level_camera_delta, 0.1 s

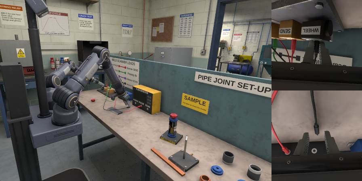R -54 516 1319, 37 87 33, -66 0 75, 34. L -358 481 1823, 87 48 11, -13 1 99, 10. Base. Camera 1401, 1 28 96, 100 -3 0

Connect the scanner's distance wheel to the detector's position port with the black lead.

R504516504500498500500 L499501499499500501490 B500500500
